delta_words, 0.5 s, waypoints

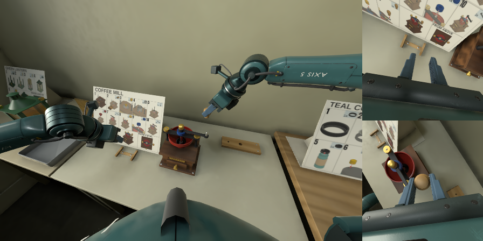R 106 288 385, -40 87 29, 58 -1 81, 30. L -258 368 306, 4 88 47, 100 0 -7, 31. Base. Head -2 41. Camera 558, 0 66 75, 100 0 0

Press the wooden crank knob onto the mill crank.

R right 16 down 7 near 79 cw 10 close 30 L right 0 B500500500
